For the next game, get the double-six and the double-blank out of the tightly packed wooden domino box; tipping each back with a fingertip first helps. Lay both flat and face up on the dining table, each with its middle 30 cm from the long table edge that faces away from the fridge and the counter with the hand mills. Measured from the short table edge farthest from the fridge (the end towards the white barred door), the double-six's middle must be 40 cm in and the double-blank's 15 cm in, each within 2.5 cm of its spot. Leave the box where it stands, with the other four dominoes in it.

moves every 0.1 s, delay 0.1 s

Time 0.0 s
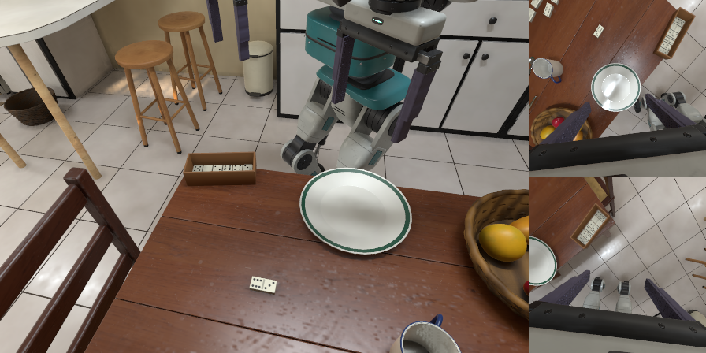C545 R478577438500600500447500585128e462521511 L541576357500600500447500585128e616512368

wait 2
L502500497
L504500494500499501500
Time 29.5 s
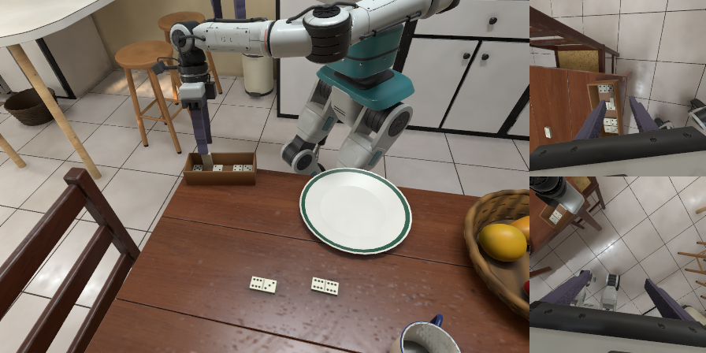C545 R474577474500600500447500585128e457524546 L457626402500597477500523597055e529555395

L500493495516499500500
L500495496512511499485
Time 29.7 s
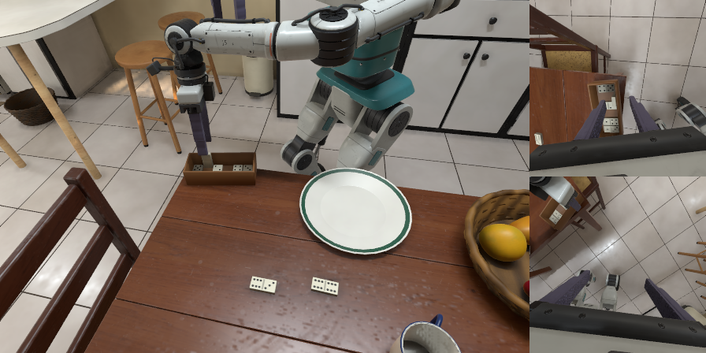C545 R474577474500600500447500585128e457524546 L457624400500599489500511599055e531555391

L500498498505533499500
L500499500501547500500
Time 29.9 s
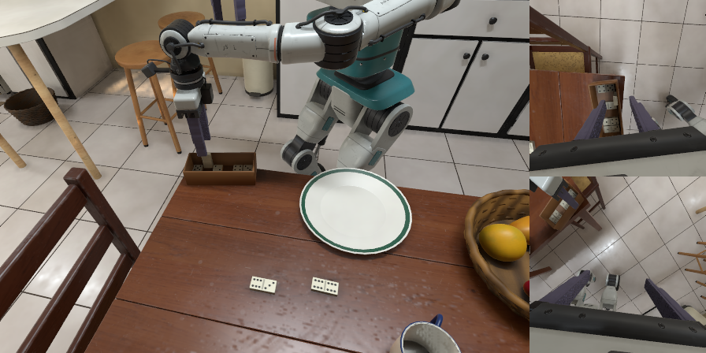C545 R475577474500600500447500585128e457524546 L457623399500600499506501600055e532555390

L500500500500551500500e500497500
L500500500499551500500
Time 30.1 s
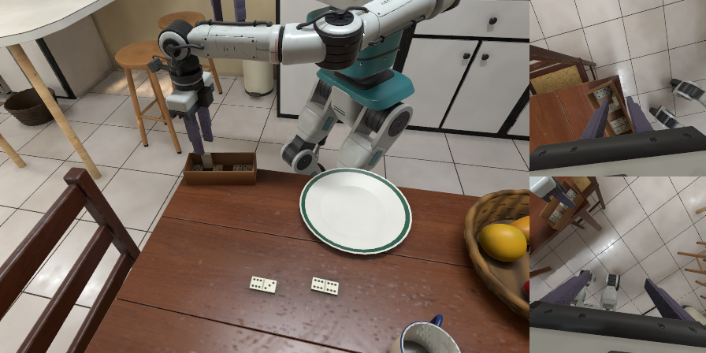C545 R474577474500600500447500585128e457524546 L457623399500600501541499591039e532555390

L500500501499551500500
L500500501500552500500
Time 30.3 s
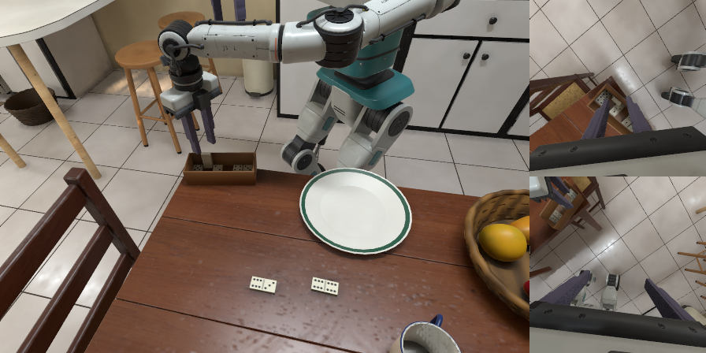C545 R475577474500600500447500585128e457524546 L457623399500600500579500562040e532554390

L500500500501552500500e501497499
L500500499500540500500
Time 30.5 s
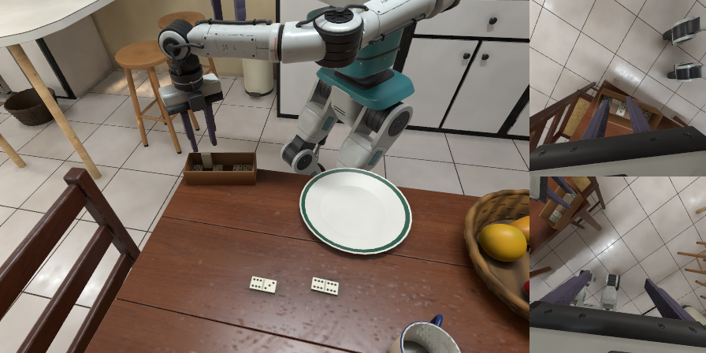C545 R475577474500600500447500585128e457524546 L457623400500600500593500536040e532554390

L500500499500519501500
hold
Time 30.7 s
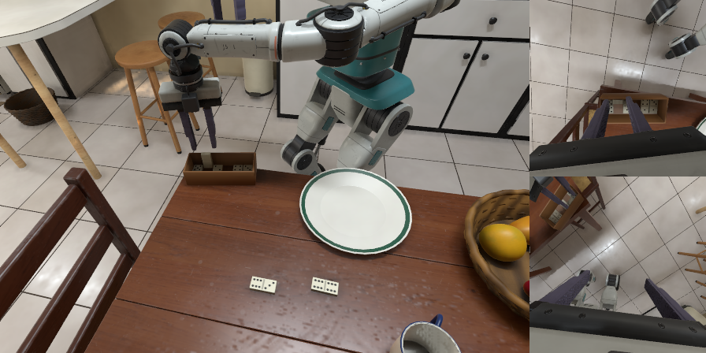C545 R475577474500600500447500585128e457524546 L457623399500600500600500504040e532553390

L500500500500500500500
hold
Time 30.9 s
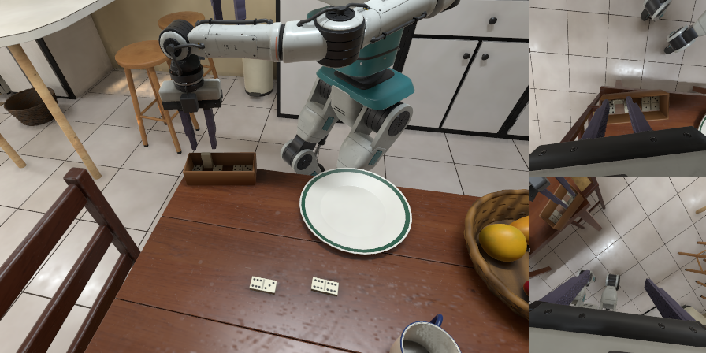C545 R475577474500600500447500585128e457524546 L457623399500600500600500500040e532554389

hold
L500508500
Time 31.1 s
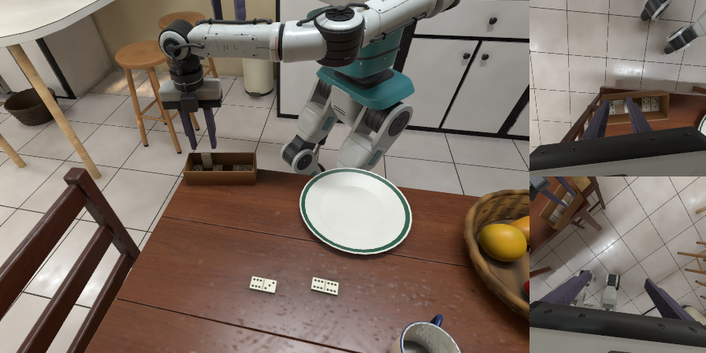C545 R474577474500600500447500585128e457524546 L457623400500600500600500500040e532554389

L501514500
L501513500
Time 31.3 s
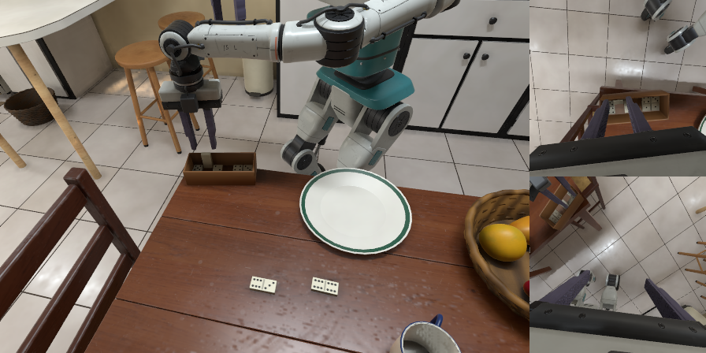C545 R475577474500600500447500585128e457524546 L457624399500600500600500500040e532554390

L500508500
hold
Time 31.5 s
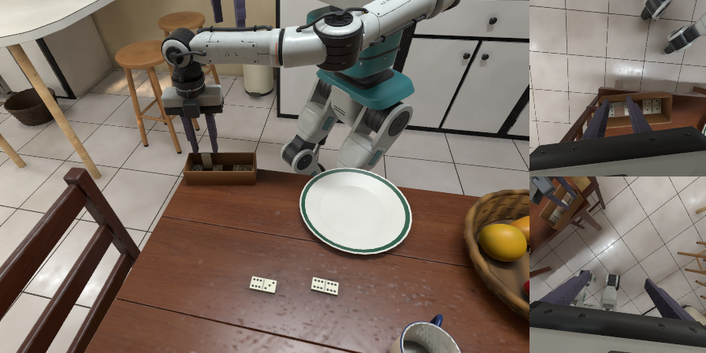C545 R474577474500600500447500585128e457524546 L458627399500600500600500500040e532556390

hold
L500500500500500500483
